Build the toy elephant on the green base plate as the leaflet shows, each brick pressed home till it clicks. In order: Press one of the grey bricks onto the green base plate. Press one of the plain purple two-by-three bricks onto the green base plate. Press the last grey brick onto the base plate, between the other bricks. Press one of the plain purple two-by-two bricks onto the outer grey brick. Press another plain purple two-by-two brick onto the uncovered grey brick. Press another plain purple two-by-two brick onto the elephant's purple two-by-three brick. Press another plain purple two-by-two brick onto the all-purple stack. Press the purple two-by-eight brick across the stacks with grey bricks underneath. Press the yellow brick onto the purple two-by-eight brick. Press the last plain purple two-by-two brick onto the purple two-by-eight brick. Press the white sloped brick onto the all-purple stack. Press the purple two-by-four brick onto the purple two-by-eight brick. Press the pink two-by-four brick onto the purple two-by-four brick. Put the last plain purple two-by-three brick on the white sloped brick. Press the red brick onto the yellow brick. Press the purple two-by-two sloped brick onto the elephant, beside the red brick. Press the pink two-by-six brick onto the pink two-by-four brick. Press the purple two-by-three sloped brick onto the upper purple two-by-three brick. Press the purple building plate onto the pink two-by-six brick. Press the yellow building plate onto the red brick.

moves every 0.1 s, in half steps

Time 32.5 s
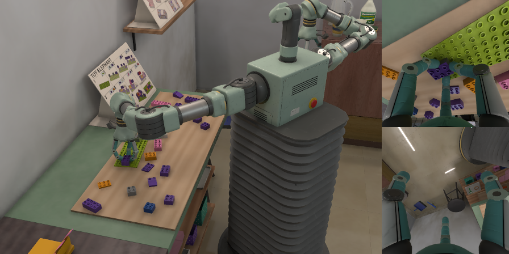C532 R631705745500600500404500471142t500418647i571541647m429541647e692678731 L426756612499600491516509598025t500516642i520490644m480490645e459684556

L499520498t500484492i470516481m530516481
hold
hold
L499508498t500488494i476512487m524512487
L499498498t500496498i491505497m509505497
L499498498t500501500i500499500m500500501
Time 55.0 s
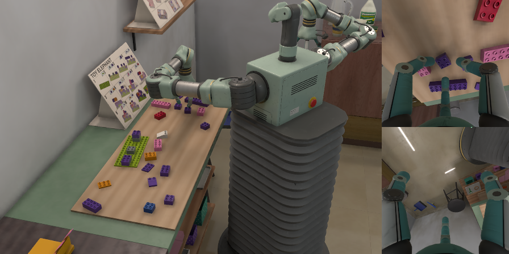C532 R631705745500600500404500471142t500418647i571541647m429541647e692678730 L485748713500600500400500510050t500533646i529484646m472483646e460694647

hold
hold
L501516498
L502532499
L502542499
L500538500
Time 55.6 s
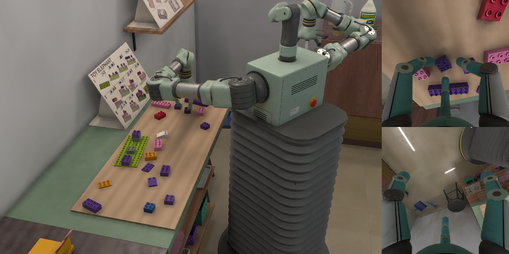C532 R631705745500600500404500471142t500418647i571541647m429541647e692678730 L485753713500600500400500510050t500533646i529484646m472483646e461697647

L499526498
L499512498
hold
hold
L501498498t500497500i497501500m503502500
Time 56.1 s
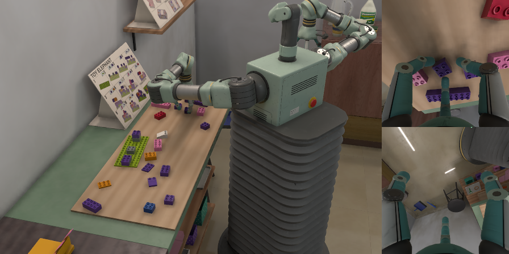C532 R631705745500600500404500471142t500418647i571541647m429541647e692678730 L485756713500600500400500510050t500533646i529484646m472484646e461699647

Lt500489500i490505500m510506500
hold
Lt500489500i490505500m510506500
Lt500501500i499500499m501500499
Lt500498498i493503496m507503496
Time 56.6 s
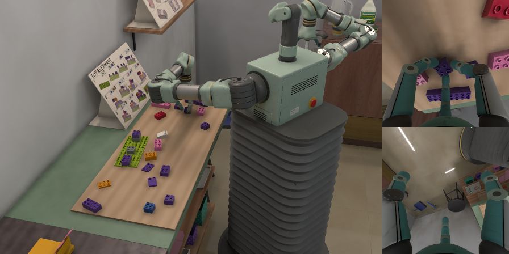C532 R631705745500600500404500471142t500418647i571541647m429541647e692678730 L486756713500600500401500510032t500522646i523488647m478488647e461699647

Lt500494496i486507493m514507493
Lt500488495i482509491m518510491
Lt500491496
Lm518507492
hold
Lm518506492
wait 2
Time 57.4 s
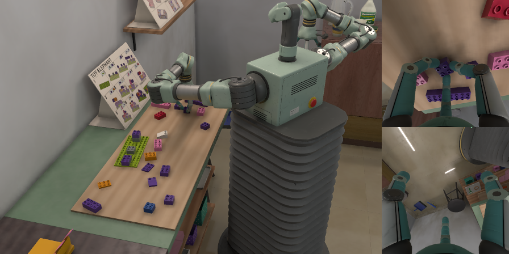C532 R631705745500600500404500471142t500418647i571541647m429541647e692678730 L486756713500600500400500510027t500518644i521491645m479491645e461699647

L499482496t500487493i474511485m526511485
L495466491t500482490i469514481m531514480
L480452468i469514480m531514479
L461450441
L439454408501502498500m531514479
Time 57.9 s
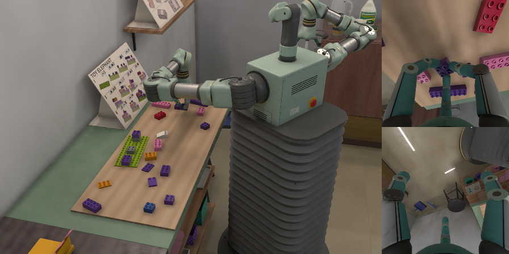C532 R631705745500600500404500471142t500418647i571541647m429541647e692678730 L481749707500600500401500510025t500517643i521491645m480492645e458695643

L424460387m531513480
L416466375499502496500
L415472371
L415478371499502498500
L415482371499502498500
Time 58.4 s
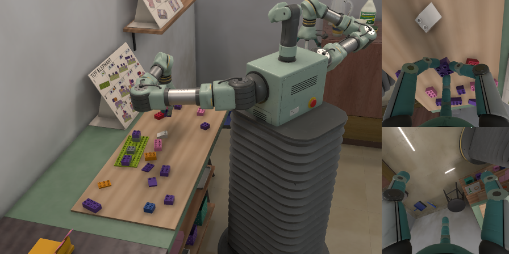C532 R631705745500600500404500471142t500418647i571541647m429541647e692678730 L463743680502600500401502512025t500517643i521491645m480491645e448689614

L415484371499502498500
L413488371499502496500
L415492371
L413494371t500484491i468513480m532513480
L415498371499502498500
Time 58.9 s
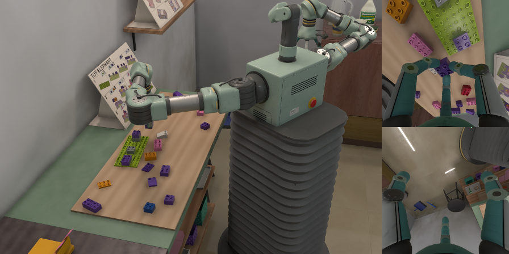C532 R631705745500600500404500471142t500418647i571541647m429541647e692678730 L443741651504600500401504513025t500517643i521491645m480491645e449686584

L416504373
L424510385499502498500
L437516402
L453522428498502499500
L469526453
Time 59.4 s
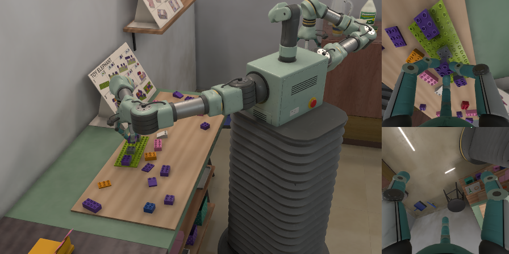C532 R631705745500600500404500471142t500418647i571541647m429541647e692678730 L429744630506600500401506514025t500517643i521491645m480491645e455684566

L485524477
L495518491i468512479m532512479
L501510498
hold
hold
hold
